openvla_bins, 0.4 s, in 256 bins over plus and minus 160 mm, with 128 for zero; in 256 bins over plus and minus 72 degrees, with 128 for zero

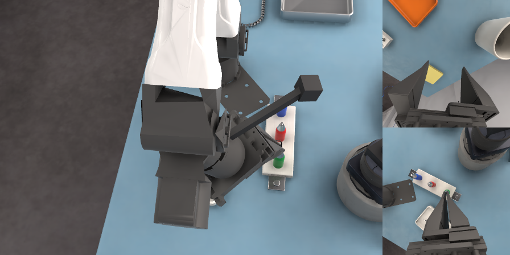R 117 29 646, 51 26 82, 48 71 -52, 4. L 63 417 333, 11 55 83, 52 68 -52, 75. Camera 1470, -7 -55 -83

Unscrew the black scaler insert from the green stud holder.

131 130 127 123 84 61 0 128 128 128 128 128 128 255
